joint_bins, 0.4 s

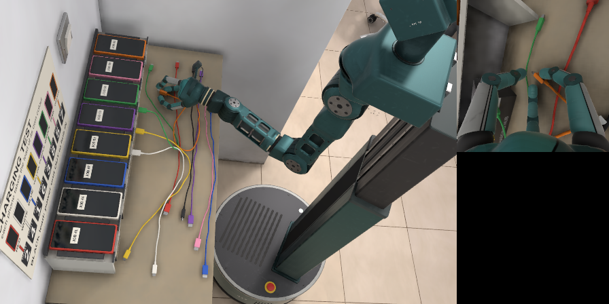R joints 11 -4 99 104 -12 78, 584 -45 27, 84 2 -54, -54 -1 -84, 28, tips 0 -22 153, 19 11 153, -20 11 153. Torso joints 663. Base. Camera 205 733 1228, 7 -49 -87, -89 -41 17

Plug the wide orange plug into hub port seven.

126 129 135 88 131 169 49 128 128 128 128 128 128 128 128 128 128 128 128 128
